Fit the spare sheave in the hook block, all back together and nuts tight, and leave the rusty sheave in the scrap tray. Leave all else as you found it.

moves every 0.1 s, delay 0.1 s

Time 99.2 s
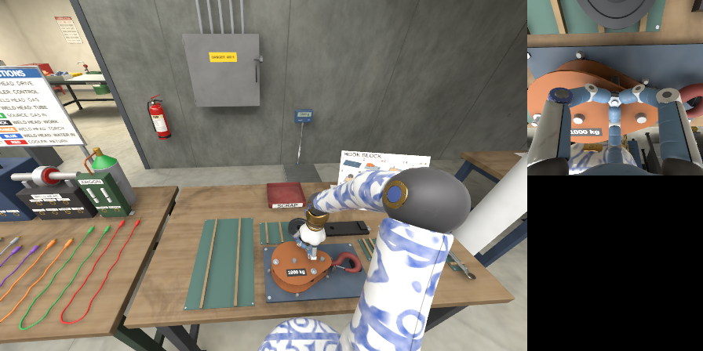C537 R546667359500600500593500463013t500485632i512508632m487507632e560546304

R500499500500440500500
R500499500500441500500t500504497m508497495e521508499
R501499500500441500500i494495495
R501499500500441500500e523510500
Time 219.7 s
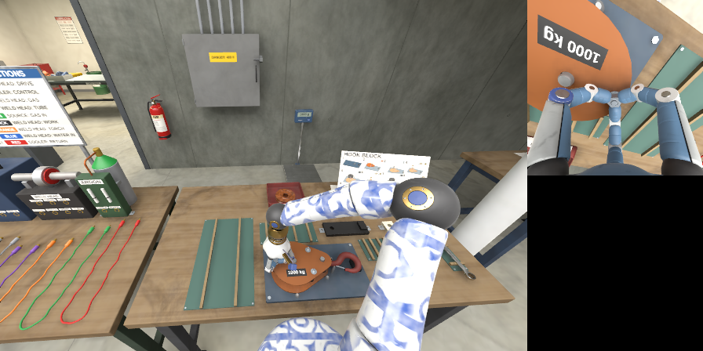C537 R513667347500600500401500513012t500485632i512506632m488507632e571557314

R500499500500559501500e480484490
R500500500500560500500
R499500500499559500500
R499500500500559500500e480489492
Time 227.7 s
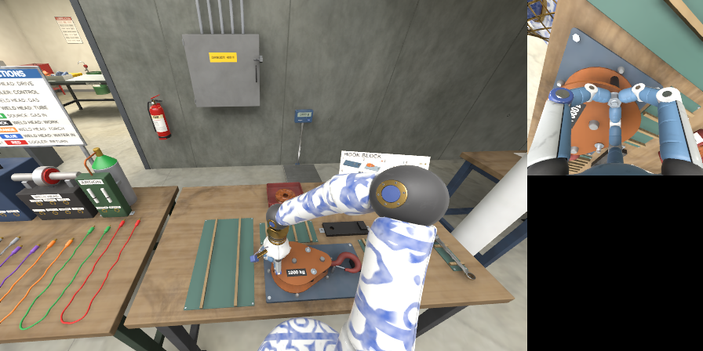C537 R513667347500600500501500600014t500485633i513507632m486508632e556547308

R499500500500559500500
R499500500500560500500e483494494
R499500500500560500500
R499500500500560500500
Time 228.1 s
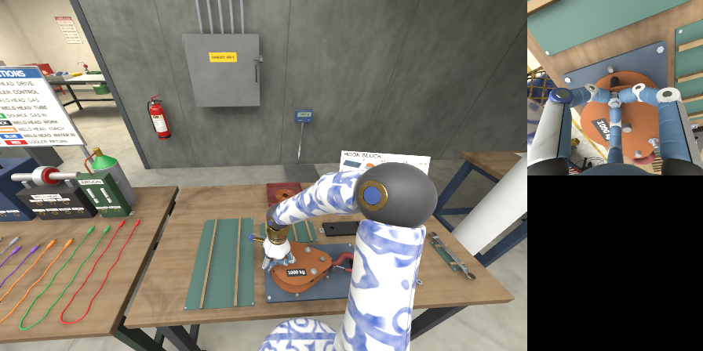C537 R513667347500600500579500562014t500485633i513507632m486509632e548544305

R499500499500555500500
R499500499500535500500t500507495i491496495m509495494
R499500500500512500500
hold
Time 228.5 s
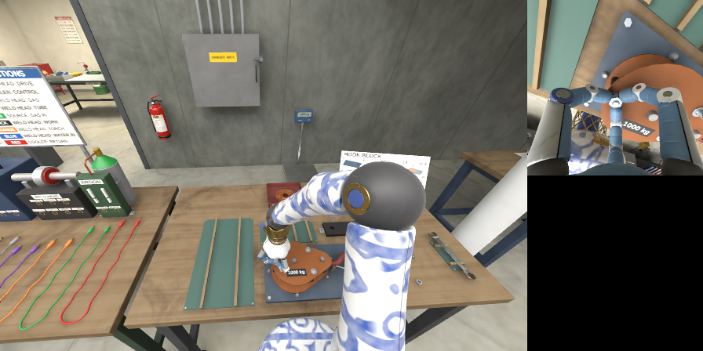C537 R514667347500600500600500503014t500486633i514507633m487510632e542542302

hold
hold
R499500499500497500500t500503497i495498497m505497497
R499500499500494500500t500499500i500499500m501500500
R500500499500487500500i501500500m499500500
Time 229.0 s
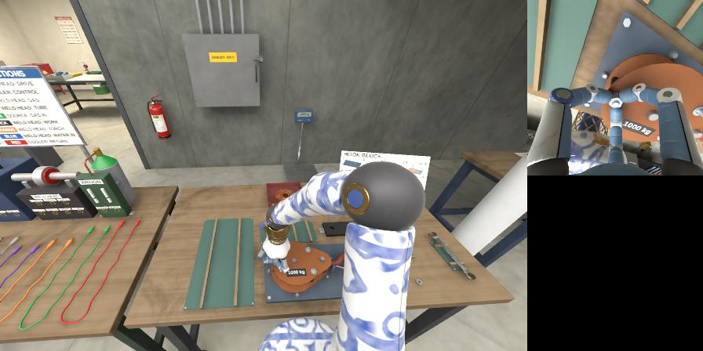C537 R513667347500600500600500503014t500486632i513508633m487510632e541542302

R500500500499477500500t500498501i502501500m498501500
R500500500499461500500t500497501i502501500m498501500e513504506
R500500500500447500500t500496500i503501500m497502500
R501500499501442500500t500496500i503502500m497502500e518506506
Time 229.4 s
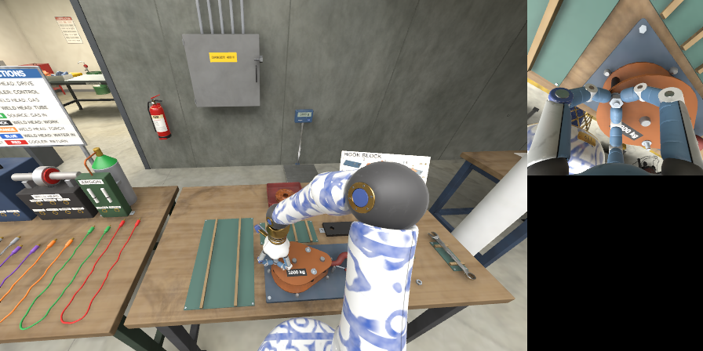C537 R513667347500600500593500537018t500484633i515509633m485511633e545543303

R501500500501440500500
R501500500500439500500t500498500i501501500m499499500
R500500500500440499500e520509509
R500500500500440499500
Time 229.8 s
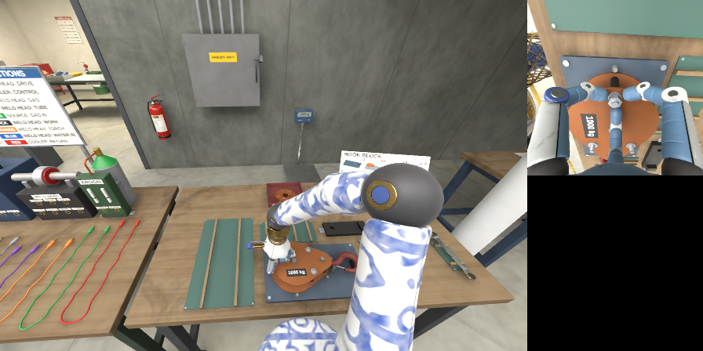C537 R513667347500600500530500595025t500480633i518510633m482512633e552545306

R500500500500440500500m500499500
R500500500500441500500e523513509
R500500500500441500500
R501500500500440500500
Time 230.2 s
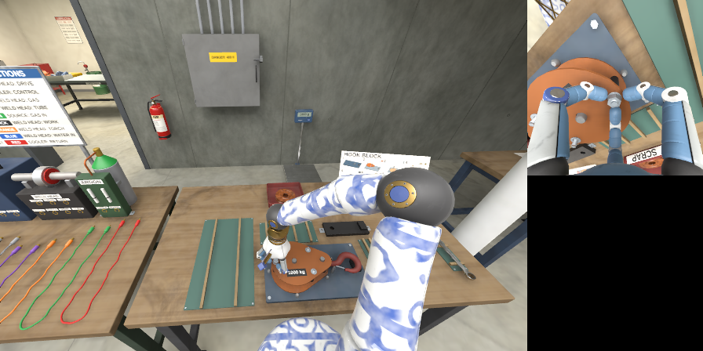C537 R513667347500600500444500583025t500479633i518510633m482511633e561550310

R501500500500440500500e522518510
R500500500500440499500
R500500500500440499500
R500500500500440500500e520521510
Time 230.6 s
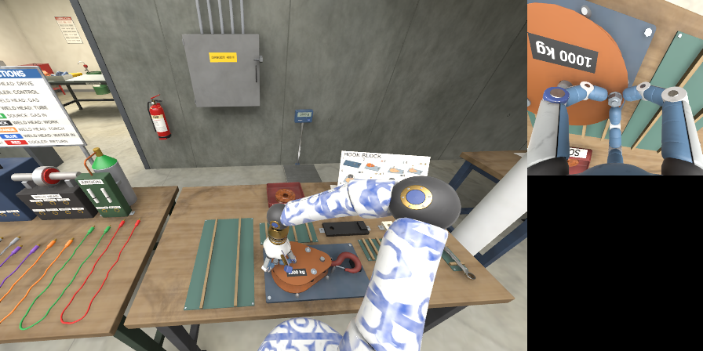C537 R513667347500600500400500508025t500479633i518510633m482511633e571557314

R500500500500440500500
R501500500500440500500e517522509
R500500500500441500500
R500500500500441500500e514521507
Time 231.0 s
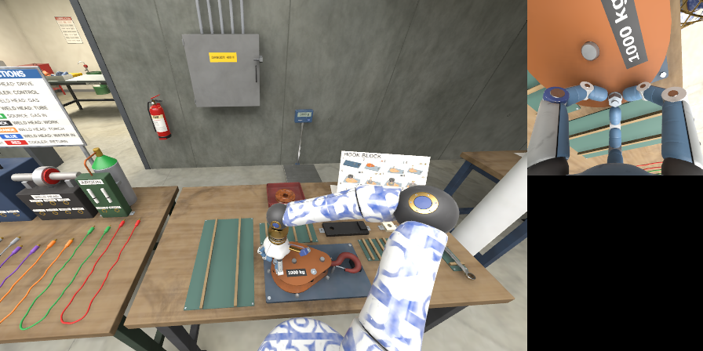C537 R513667347500600500432500427025t500479633i518510633m482511633e579566318

R500500500501440500500
R500500500501440500500e512521506
R501500499500440500500
R501501500500440499500
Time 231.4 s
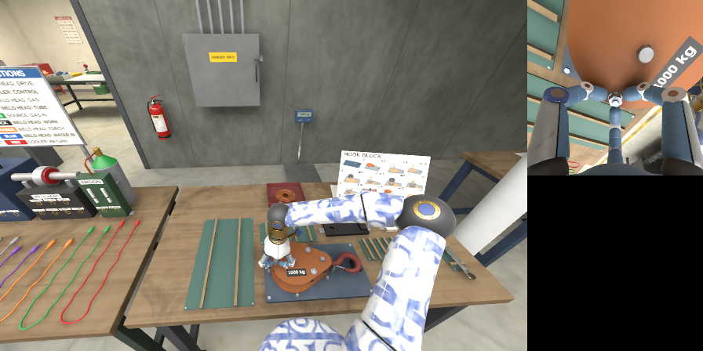C537 R513667347500600500514500401025t500479633i518510633m482511633e585575321

R500500500501444499500e507517506
R499500500500465500500
R500500500500487500500
hold
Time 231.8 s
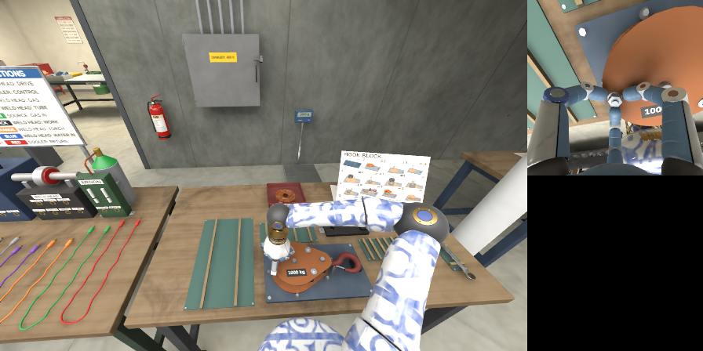C537 R513667347500600500577500436025t500479633i518510633m482511633e588582323

hold
R500500500500502500500t500503500i497498500m503498500
R500500500500506500500t500505500i495497500m504497500
R500500500500515500500t500505500m504497500
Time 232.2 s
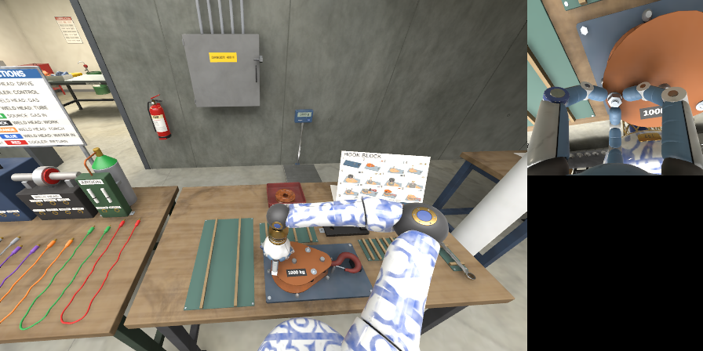C537 R513667347500600500578500437024t500480633i517510633m482510633e587582323

R500500500500525500500t500504500i495497500m505497500
R500499500500540500500t500504500i495497500m505498500e496488496
R500499500500552501500t500500499i499499499m501499499
R500500500500558501500t500505496i491496493m508494493
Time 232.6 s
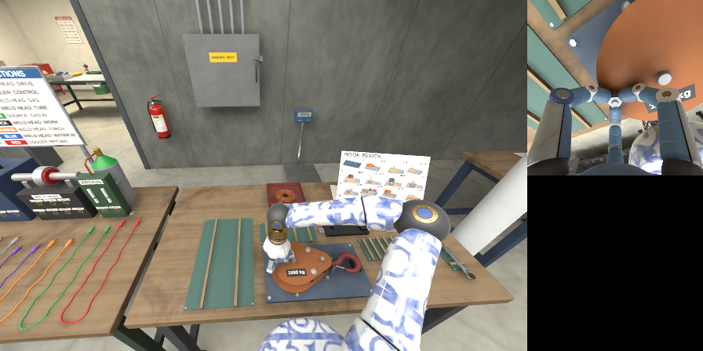C537 R513667347500600500549500413014t500485633i513507634m487508634e586579322

R500500500500559500500t500511491i484492486m515490486e490481494
R500500500499558500500t500515488i479489481m520488481
R499500500500559500500t500515489
R499499500500559500500m520487482e486480493
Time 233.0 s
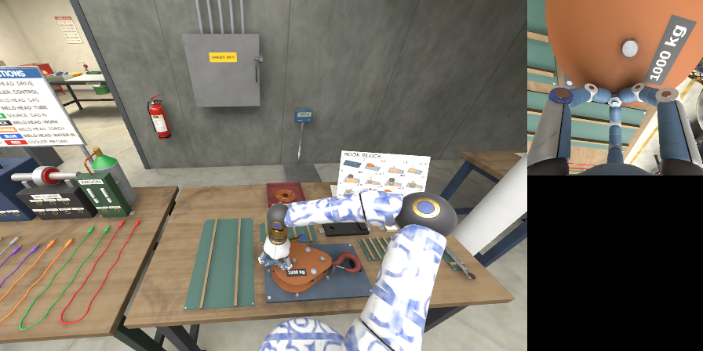C537 R513667347500600500465500406014t500485633i513507633m487508633e582570319

R499499500500559500500
R500500500500558500500e485482493
R499500500500558500500
R499500500500559501500
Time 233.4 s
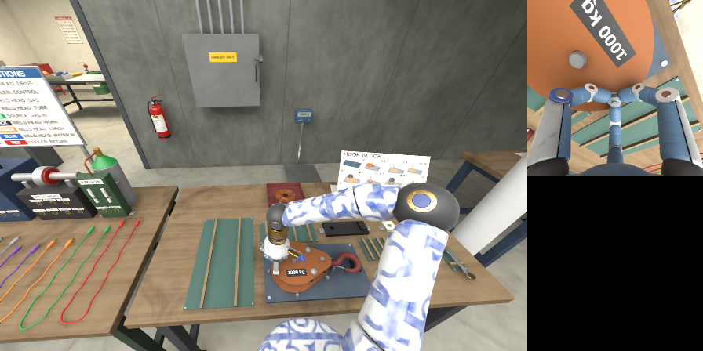C537 R513667347500600500406501466014t500485633i513507633m487508633e575562316

R499500500500559501500e481482491
R499500500500559500500
R500500500499557500500
R500500500500550501500e484489493
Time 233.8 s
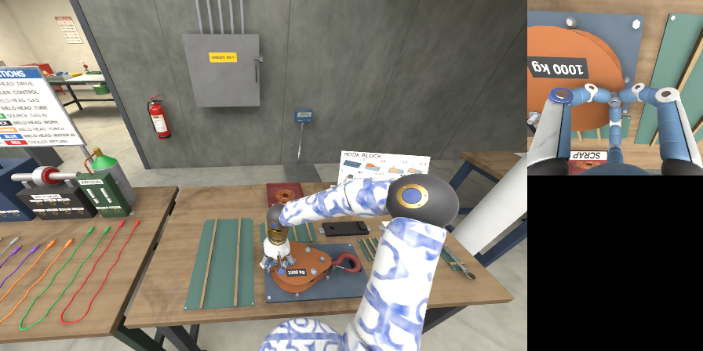C537 R513667347500600500414500552014t500485633i513507633m487508633e566554312

R500500500500542501500
R499500500500538500500
R499500500500538500500
R499500500500538500500
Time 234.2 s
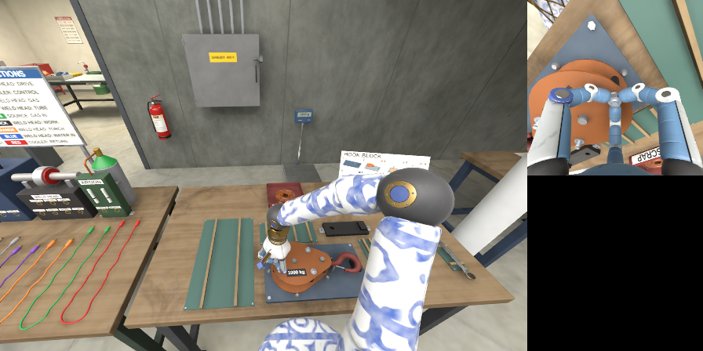C537 R513667347500600500465500594014t500485633i513507633m487508633e559549309

R499500500500538500500
R499500500500537500500e490496496
R499500500500537500500
R499500500500538500500
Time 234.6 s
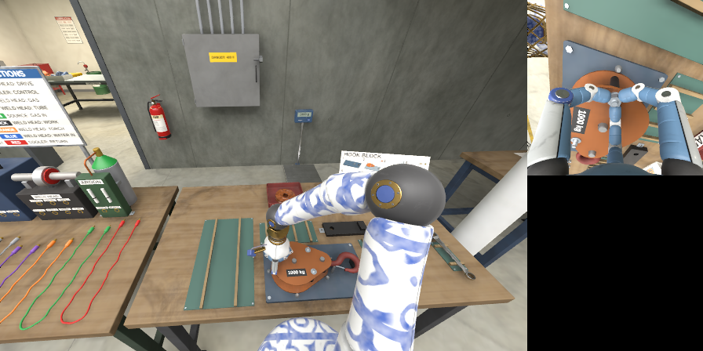C537 R513667347500600500521500598014t500485633i513507633m487508633e553546307

R499500500500538500500i479490482m519486482
R499500500500538500500
R499500500500536500500
R500500499500528500500i477493482m518483482
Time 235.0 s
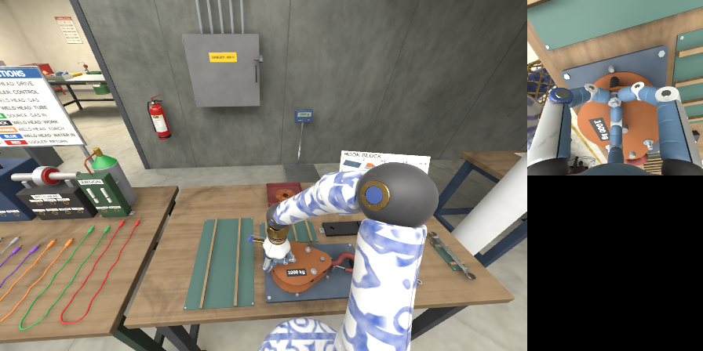C537 R513667347500600500570500571014t500485633i514505633m488510633e548544305

R499500499500519500500
R499500499500514500500i475497481m516480481
R499500499500512500500e500500500
R499500499500512500500
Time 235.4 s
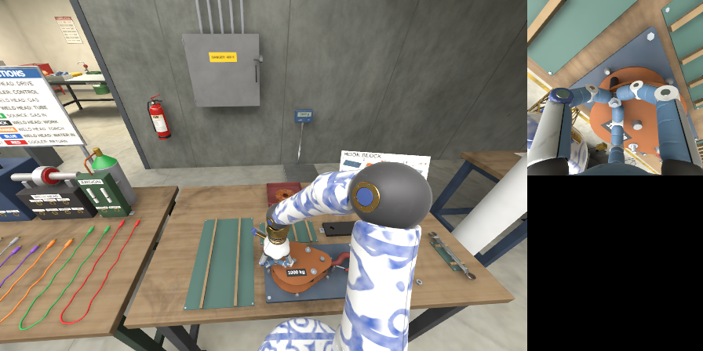C537 R513667348500600500589500545015t500485633i515503633m488512633e545543304

R499500499500512500500
R499500498500513500500i475498482m516478481
R499500498500513500500
R499500498499512500500i474499482
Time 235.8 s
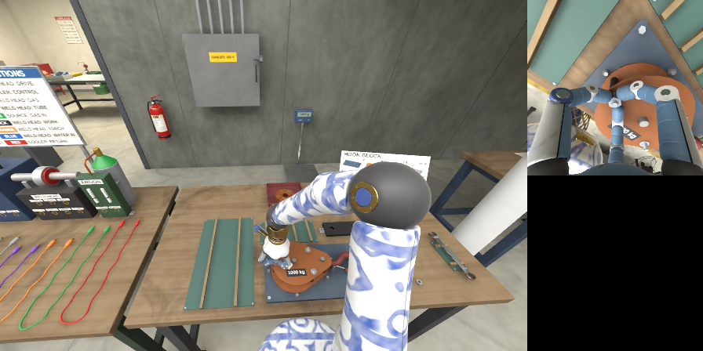C537 R513667348500600500596500528015t500486633i515503633m488512633e544543303

R499500498499512500500
R500500499500498500500i474500482m515477480
R500500499501492500500
hold
